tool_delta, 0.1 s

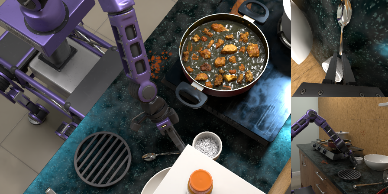R 8 1422 463, 44 77 -46, -12 56 82, 13. Camera 1444, -7 91 41, 100 7 0

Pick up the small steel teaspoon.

hold
